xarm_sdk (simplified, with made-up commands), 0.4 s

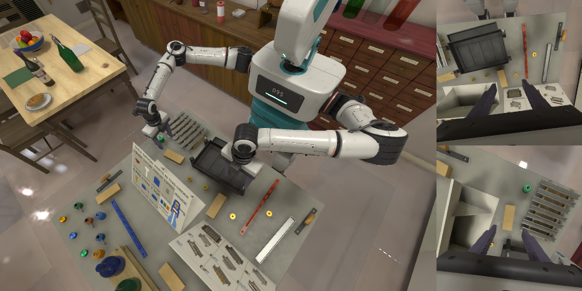R 528 -359 196, -1 0 -100, -98 -21 1, 72. L 490 75 329, 8 1 -100, -6 100 0, 72. Base. Camera 697 203 986, -35 -37 -86, -66 75 -5
right.set_servo_cartesian([528.4, -359.2, 196.5, 179.7, 0.1, -77.6])
right.set_gripper_position(476)
left.set_servo_cartesian([489.7, 75.4, 329.1, 179.8, 4.3, -176.7])
left.set_gripper_position(476)
base.move(0.0, 0.0, 0.0)

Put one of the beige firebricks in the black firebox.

right.set_servo_cartesian([528.1, -359.3, 126.9, 180.0, 0.2, -77.7])
left.set_servo_cartesian([534.8, 52.0, 249.5, 179.9, 7.7, -174.2])
